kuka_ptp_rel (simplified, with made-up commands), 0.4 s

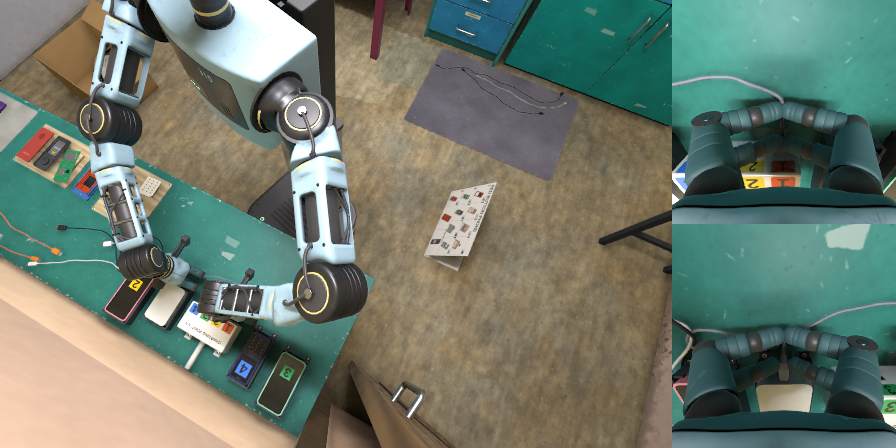R joints 63 -13 -94 45 73 -77 -45, 444 89 824, -9 -3 -100, -27 96 0, 0, tips 19 -6 108, 19 7 109, -19 11 110, -19 -12 110. L joints 82 56 -122 104 75 -55 -21, 397 269 818, -3 0 -100, -27 96 0, 0, tips 19 4 110, 19 -7 110, -19 -7 109, -19 6 107. Torso joints 775. Base. Camera 291 514 1774, -23 -23 -95, -69 72 -1

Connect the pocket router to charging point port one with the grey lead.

R: GRIP(32.4)
R: SET_thumb({thumb_x 0.0, thumb_y -19.0, thumb_z 1.4})
R: SET_index({index_x 0.0, index_y 19.2, index_z 1.1})
R: SET_middle({middle_x 0.0, middle_y 14.6, middle_z 1.2})
R: SET_ring({ring_x 0.0, ring_y -14.5, ring_z 1.9})
L: GRIP(24.8)
L: SET_thumb({thumb_x 0.0, thumb_y 24.6, thumb_z 4.8})
L: SET_index({index_x 0.0, index_y -27.1, index_z 7.9})
L: SET_middle({middle_x 0.0, middle_y -22.1, middle_z 6.3})
L: SET_ring({ring_x 0.0, ring_y 21.4, ring_z 6.6})
